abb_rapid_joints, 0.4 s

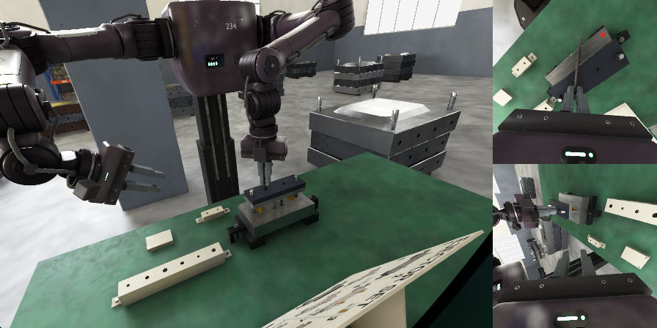R joints 85 70 -103 82 -76 56 86, 416 -299 233, -21 79 -57, 15 -55 -82, 22. L joints 93 4 -110 87 -70 4 129, 442 -36 163, 0 0 -100, 69 72 0, 4. Torso joints 850. Base. Camera 901 -290 481, -82 36 -45, 44 90 -7
T_ROB_R: MoveAbsJ [84.9,69.7,-102.8,82.1,-75.5,55.6,85.8], vmax, fine, tool0;
T_ROB_R: g_MoveTo 21.5;
T_ROB_L: MoveAbsJ [93.4,4.4,-110.1,86.7,-70.1,4.5,128.8], vmax, fine, tool0;
T_ROB_L: g_MoveTo 4.5;
Set_torso [850.3];
Set_base [0.0,0.0,0.0];

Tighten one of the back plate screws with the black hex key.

T_ROB_R: MoveAbsJ [85.1,69.6,-102.8,81.9,-75.9,55.7,85.7], vmax, fine, tool0;
T_ROB_L: MoveAbsJ [93.6,4.0,-111.2,86.3,-69.3,5.0,122.9], vmax, fine, tool0;
T_ROB_L: g_MoveTo 0.0;
Set_torso [848.3];
